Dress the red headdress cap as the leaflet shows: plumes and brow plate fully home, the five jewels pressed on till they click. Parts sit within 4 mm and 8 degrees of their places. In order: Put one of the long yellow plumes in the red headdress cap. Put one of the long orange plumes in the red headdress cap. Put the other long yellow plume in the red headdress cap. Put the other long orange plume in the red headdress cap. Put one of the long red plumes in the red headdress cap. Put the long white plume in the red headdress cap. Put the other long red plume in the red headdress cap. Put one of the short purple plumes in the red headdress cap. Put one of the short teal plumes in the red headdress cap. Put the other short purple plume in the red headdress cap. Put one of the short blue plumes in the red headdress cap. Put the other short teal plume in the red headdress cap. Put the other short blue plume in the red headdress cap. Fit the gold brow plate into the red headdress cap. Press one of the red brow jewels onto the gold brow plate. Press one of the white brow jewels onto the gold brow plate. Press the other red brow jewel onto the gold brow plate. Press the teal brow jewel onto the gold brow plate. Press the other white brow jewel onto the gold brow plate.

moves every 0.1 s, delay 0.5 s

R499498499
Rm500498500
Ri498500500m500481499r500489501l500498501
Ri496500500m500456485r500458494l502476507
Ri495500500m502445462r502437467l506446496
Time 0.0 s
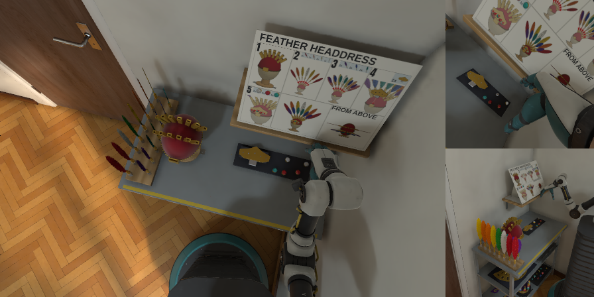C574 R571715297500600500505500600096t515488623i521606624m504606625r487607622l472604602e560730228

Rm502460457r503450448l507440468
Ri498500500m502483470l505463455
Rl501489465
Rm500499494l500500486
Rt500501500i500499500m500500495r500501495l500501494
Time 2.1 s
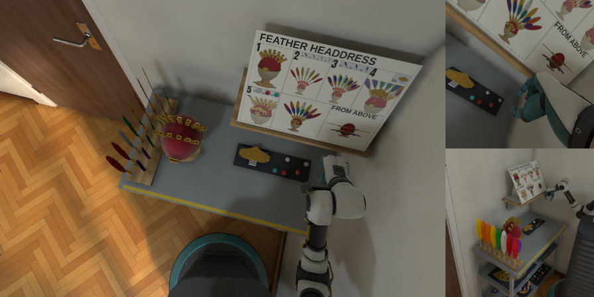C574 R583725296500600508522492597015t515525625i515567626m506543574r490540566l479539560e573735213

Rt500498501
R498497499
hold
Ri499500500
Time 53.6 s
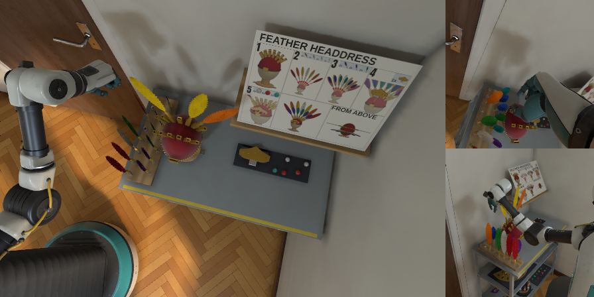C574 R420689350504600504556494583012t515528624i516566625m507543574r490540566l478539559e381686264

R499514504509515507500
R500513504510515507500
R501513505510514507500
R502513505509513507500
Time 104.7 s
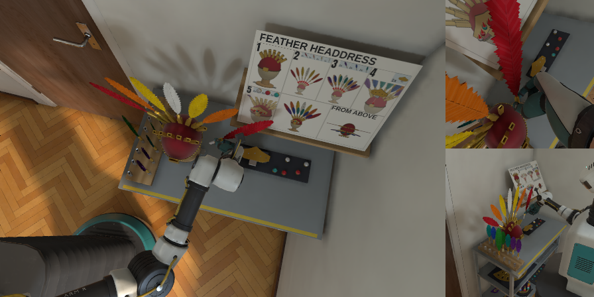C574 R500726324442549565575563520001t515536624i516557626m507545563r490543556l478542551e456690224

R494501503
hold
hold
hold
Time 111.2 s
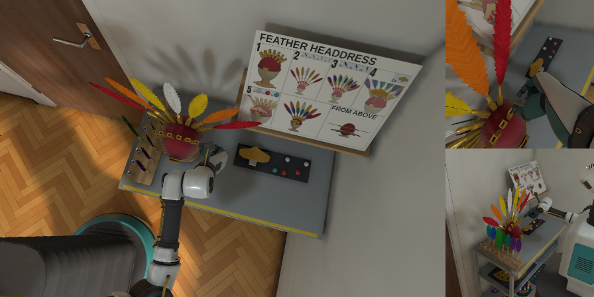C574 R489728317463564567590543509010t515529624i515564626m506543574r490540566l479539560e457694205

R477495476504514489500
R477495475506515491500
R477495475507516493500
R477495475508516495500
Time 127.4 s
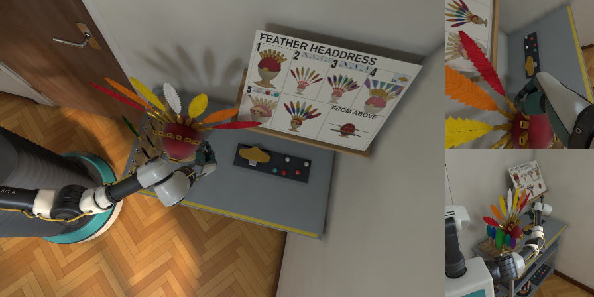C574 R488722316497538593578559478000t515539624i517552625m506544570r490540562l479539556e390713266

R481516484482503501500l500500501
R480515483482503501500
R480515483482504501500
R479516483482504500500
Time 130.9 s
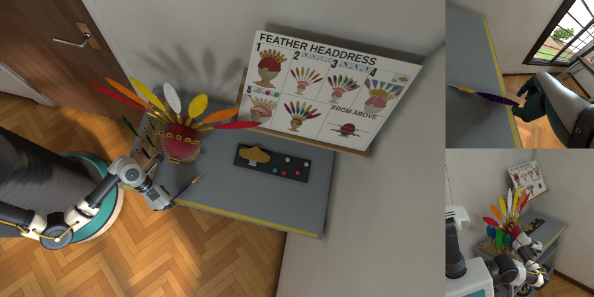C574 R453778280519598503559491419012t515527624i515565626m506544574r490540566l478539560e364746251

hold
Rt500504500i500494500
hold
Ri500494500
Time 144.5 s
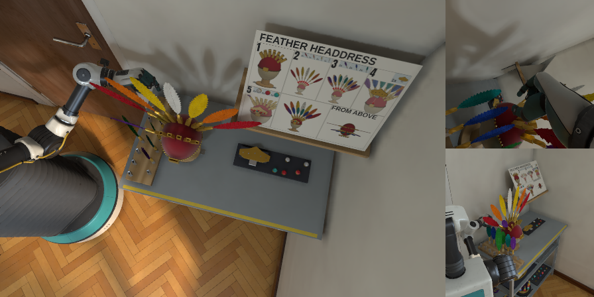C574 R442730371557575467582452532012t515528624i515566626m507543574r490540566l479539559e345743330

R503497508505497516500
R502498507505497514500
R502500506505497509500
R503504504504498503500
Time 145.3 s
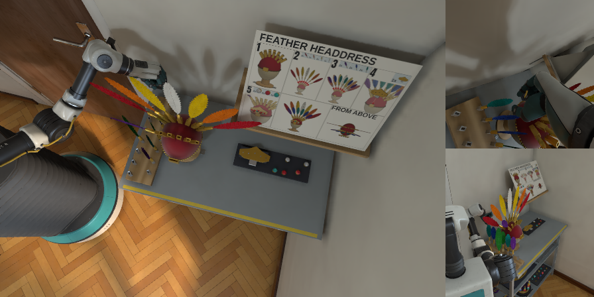C574 R445732379518597481594489532012t515528624i515566626m507543574r490540566l479539559e360725335

hold
R499502499
R500509497
R500514496499500500500
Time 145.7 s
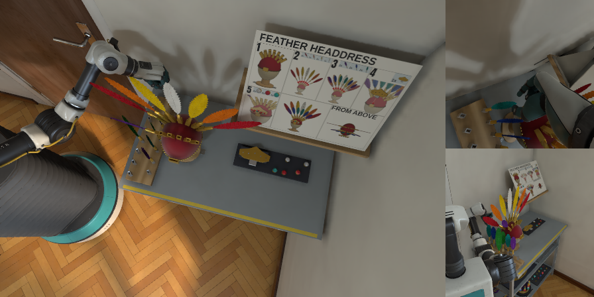C574 R446734380517597485594489533012t515528624i515566626m507543574r490540566l479539559e361725334

R501515496
R501513497
R500510498
R499505499
R499501499
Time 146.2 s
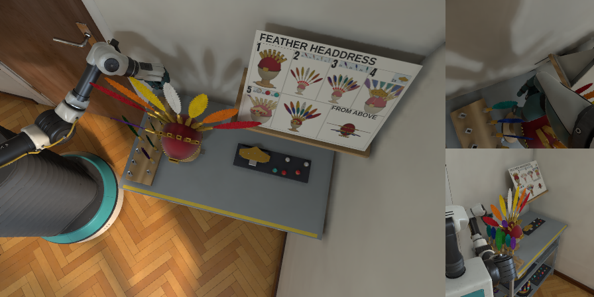C574 R447737379516597485594489533012t515528624i515566626m507543574r490540566l479539559e360728333

hold
Rt500505500i500494500
hold
Ri500494500
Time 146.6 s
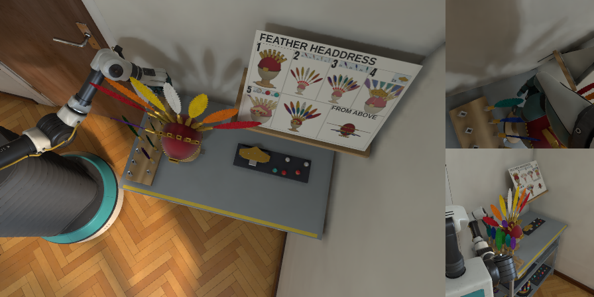C574 R447743378516597484594490533012t515528624i515566626m507543574r490540566l479539559e360730331

Rt500504500i501494500
Rt500504500i501494500
Rt500504500i501493500
Rt500504500i501494499
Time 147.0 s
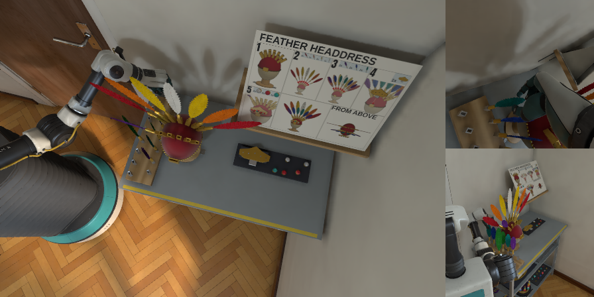C574 R448743378516597484594490533005t515532624i515561626m507543574r490540566l479539559e360730331

Rt500504500
Rt500501500
Rt500504498i500495498r500500499
Rt501508497i502490497m500500497r500500497l500500498
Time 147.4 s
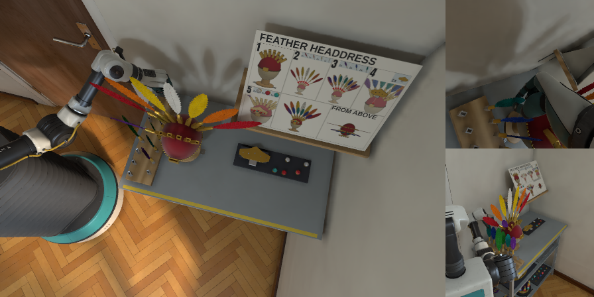C574 R448743378516597484594490533000t515536624i516555626m507543574r490540566l479539559e360730331

Rt501511496i502488496l501500497
Rm500500497r500500497
R498496500m500500497r500500497l501501497
R499490500m500500497r500500497
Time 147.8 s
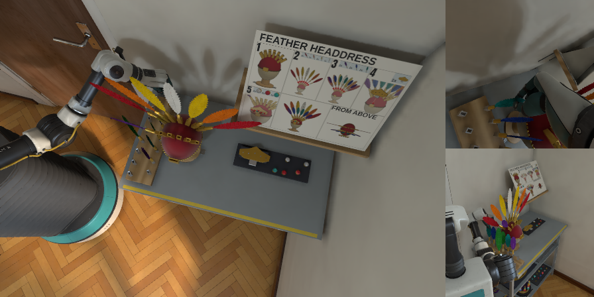C574 R448743378516597484594490533000t515537624i517552625m507543574r490540566l479539559e360730331

R499484500501500499500t502511496m500500497r500500497l500500498
R499481499m500500497r500500497l500500498
R498481499
R499479500m500500497r500501497l500501498
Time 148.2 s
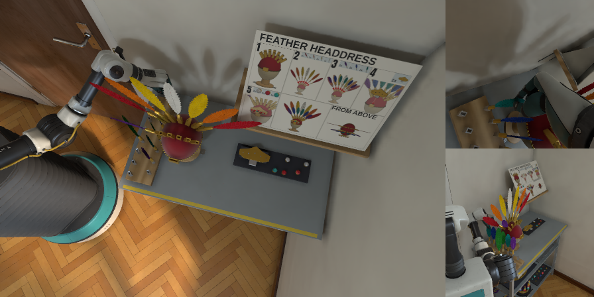C574 R448743378516597484594490533000t515538624i517551625m507543570r490540562l479540555e360730331

R499478500500500499500
R500473499501501497500
R500466498502501496500m500501498r499501499l500501499
R500458496502500494500
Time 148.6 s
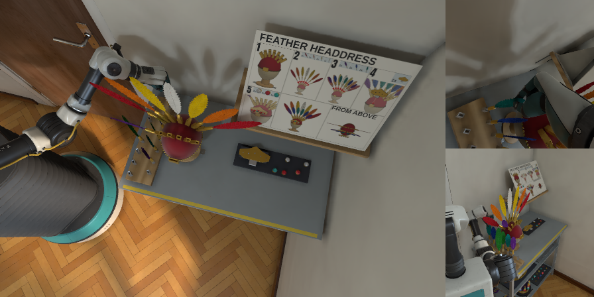C574 R448736378517597485594489533000t515538624i517551625m507543566r490540559l479540553e361727332

R500450493502500491500
R499447489502501488500
R499446487503500487500
R500448484504498486500
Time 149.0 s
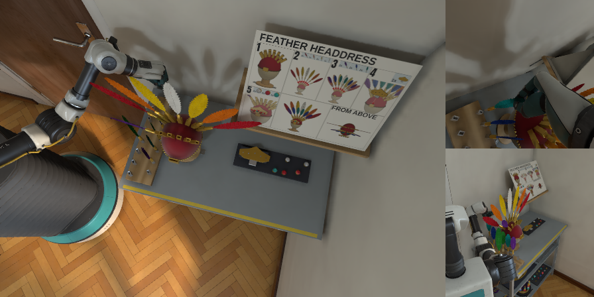C574 R448726378520597486594485532000t515538624i517551625m507544564r490541557l478541552e363723334

R502448480505497486500
R502450478506497486500
R502450476506496485500
R502451474505494484500
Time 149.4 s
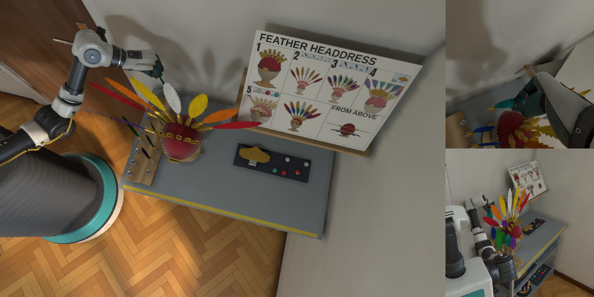C574 R449704374536593490590469531000t515538624i517551625m507544563r490542556l478542551e364719335

R501452473504494484500
R500454472503494484500
R500454470503493484500
R499456468501492484500
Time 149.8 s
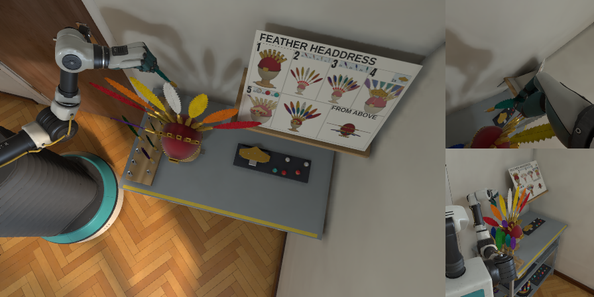C574 R452682365555583500579448532000t515538624i517551625m507544563r490542556l478542551e368718332

R497457465499492484500
R495461464496492487500
R493465463494491489500
R491475466492491494500
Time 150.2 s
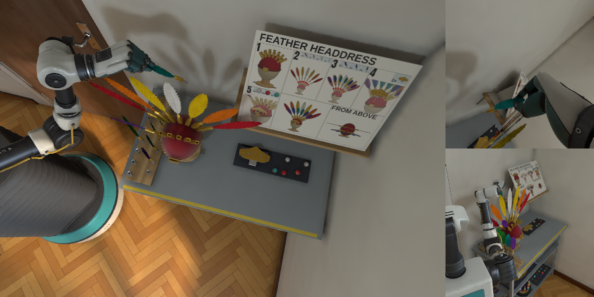C574 R454662353573568510561429535000t515538624i517551625m507544563r490542556l478542551e375717324

R492486471490491499500
R493495477490491503500
R494503482490492507500
R495510486490492509500
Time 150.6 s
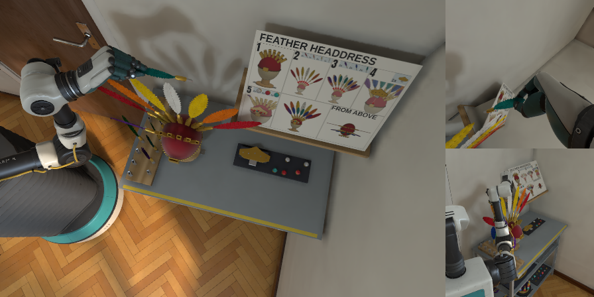C574 R453645337583553517541421546000t515538624i517551625m507544563r490542556l478542551e386713307

R497515488489491510500
R498520490489490511500
R498523492490490512500
R498527494491490513500
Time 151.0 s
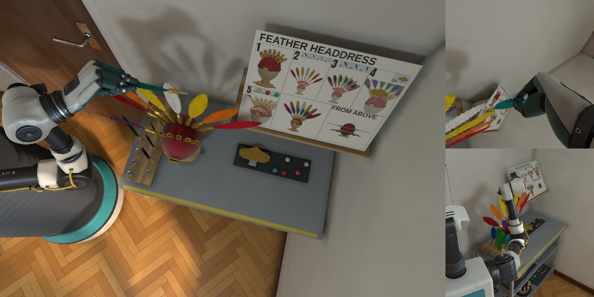C574 R450643327579558519536430562000t515538624i517551625m507544563r490542556l478542551e392708290

R498530495491489514500
R499533496492489514500
R500535498494491513500
R501535500495493511500
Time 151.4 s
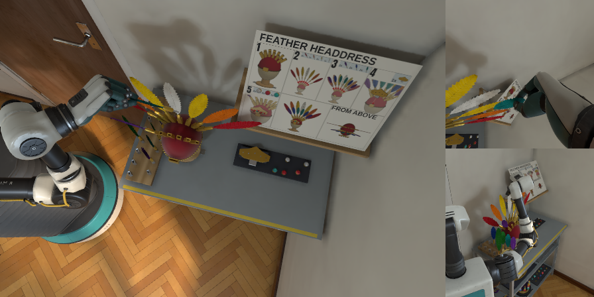C574 R450653322566573518536447577000t515538624i517551625m507544563r490542556l478542551e394704276

R501533501496495508500
R501526501498498504500
R501518501499500502500
R500509501
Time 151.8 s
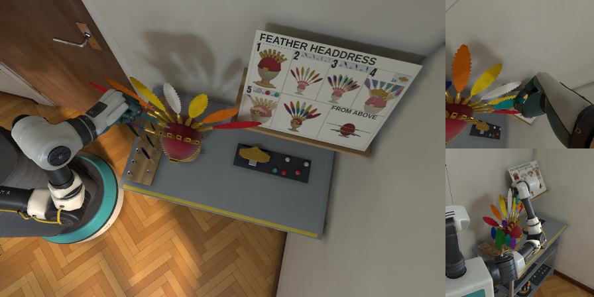C574 R449668321548586517533464587000t515538624i517551625m507544563r490542556l478542551e393704264

hold
hold
hold
R499498501501499500500
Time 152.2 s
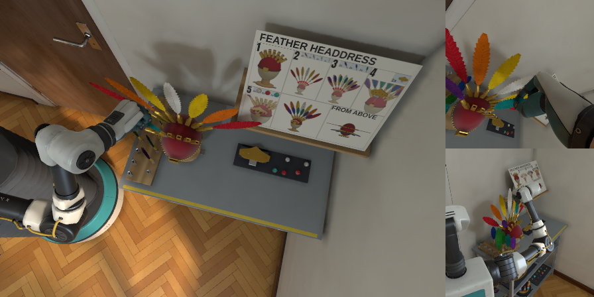C574 R450681321539591515532471590000t515538624i517551625m507544563r490542556l478542551e390706255

R499498502502499500500
R500499503502500499500
R499498503502500499500
R499498502502500499500
R499498502
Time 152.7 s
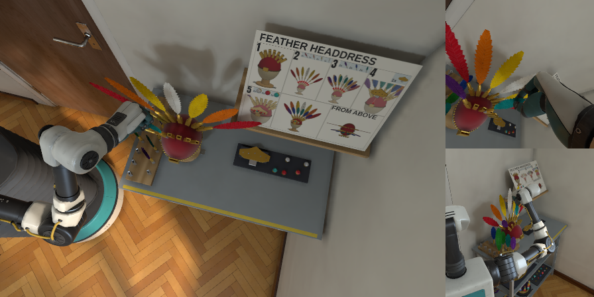C574 R450682321539591516532471590000t515538624i517551625m507544563r490542556l478542551e390706254

R499499501
R499499501
R499501501
R499501501
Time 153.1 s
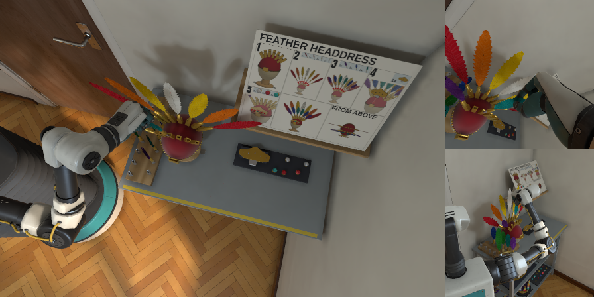C574 R451682322540590519531467589000t515538624i517551625m507544563r490542556l478542551e389705252

R499502500
R499503500501500500500
R499503500
R500503500501501500500
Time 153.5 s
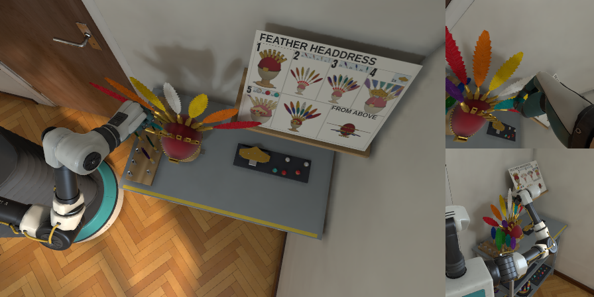C574 R451683323540590519531467589000t515538624i517551625m507544563r490542556l478542551e389706252

R500503501
R499504501
R499503501
R500503500501501500500
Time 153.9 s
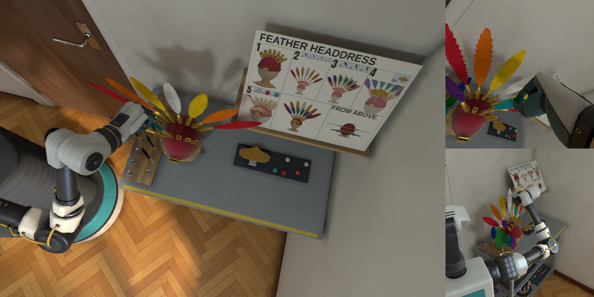C574 R451685323540590520531467589000t515538624i517551625m507544563r490542556l478542551e388705248

R500503500
R500503500
R500503501
R500503501
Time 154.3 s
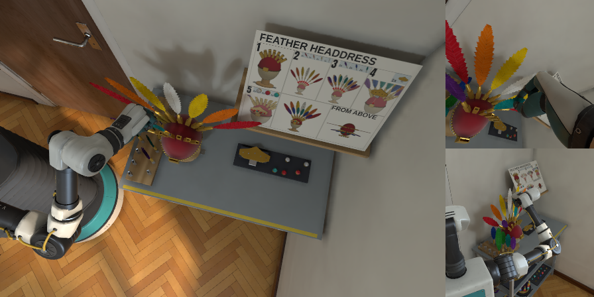C574 R452687323540589520532466588000t515538624i517551625m507544563r490542556l478542551e387704245

R499502501
R499501501
R499501501
R499498501
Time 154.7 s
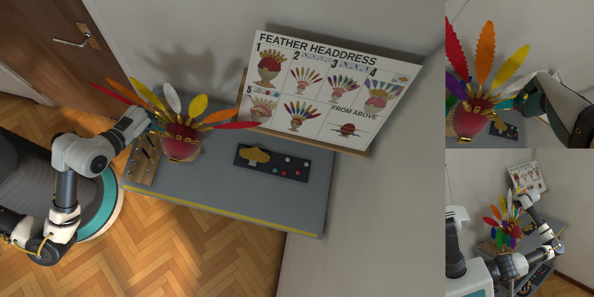C574 R452690323540589520533465588000t515538624i517551625m507544563r490542556l478542551e386703242

hold
R500498501
hold
hold
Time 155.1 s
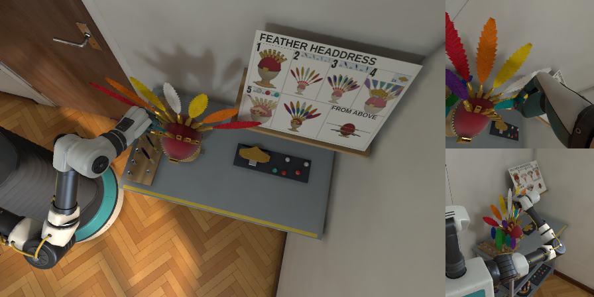C574 R452691323540589520533465588000t515538624i517551625m507544563r490542556l478542551e385702241

hold
Rt501505498i501494498r500501500
Rt500501500i500499500r500500499
Rt500498500i500502500r500499500
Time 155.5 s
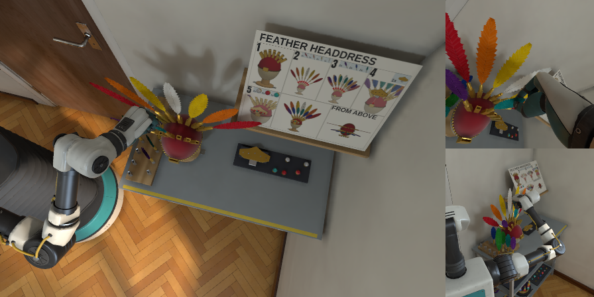C574 R452691323540589520533465588000t515538624i517551625m507544563r490542556l478542551e385702241

Rt500496500i499504500r500499500
Rt500492500i498512500m500499503r500499502l500499501
Rt500492500m500497504r500499504l500499503
Rt500497501i499507500m500499506r500499507l500499503
Rt500501501l501499506
R496492499t500500501i500502500m500500503
R491482497t500499500m500500502r500500502l501499504
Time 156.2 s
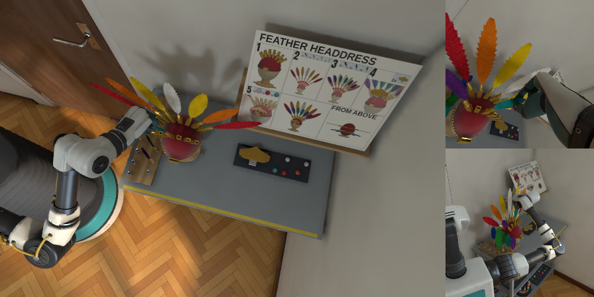C574 R452691323540589520533465588002t515533624i516556626m507544564r490541557l478541551e385703241

R487476496500501501500m500500502r500500502
R484478496499501502500m500500502r500500502
R484486497497504501500m500500502
R485495498495509499500m499500502
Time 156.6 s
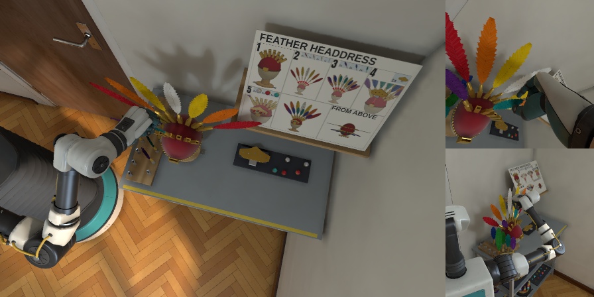C574 R452690323540589520533465588008t515530625i515563626m507543569r490540563l479540557e385702241

R486501499495513498500
R488504500497516497500m500501502
R490507499500518496500
R491510499502518496500m500501501
